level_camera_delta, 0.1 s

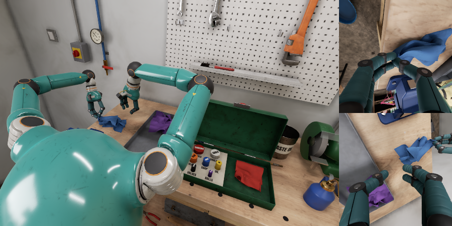R -185 498 780, -23 96 18, -75 -29 59, 29, tips 0 -23 146, 12 22 146, -12 22 147. L -394 622 885, 21 91 -35, 95 -28 -15, 0, tips 0 3 142, 12 -6 145, -12 -8 145. Base. Camera 665, 3 55 83, 100 -5 0

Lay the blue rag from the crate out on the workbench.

R496505501498506500501t500500500i500500500m500501500 L499505501t500488493i500511495m500512495 B500500500
